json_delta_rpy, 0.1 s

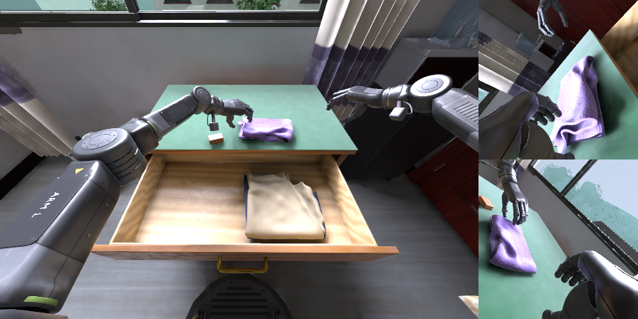R 684 -364 289, 35 22 -91, 64 66 40, 54, tips 15 13 124, 21 81 125, 4 81 125, -13 82 121, -27 84 110. L 745 -10 204, 36 -22 -90, -22 92 -32, 59, tips 14 -10 124, 21 -84 126, 4 -84 125, -12 -85 122, -28 -87 110. Base. Head 0 39. Camera 172 -2 631, 65 0 -76, 0 -100 0

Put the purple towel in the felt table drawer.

{"left": {"position": {"x": 1.5, "y": -3.6, "z": -0.6}, "rotation": {"roll": 0.6, "pitch": 0.6, "yaw": 0.5}}}
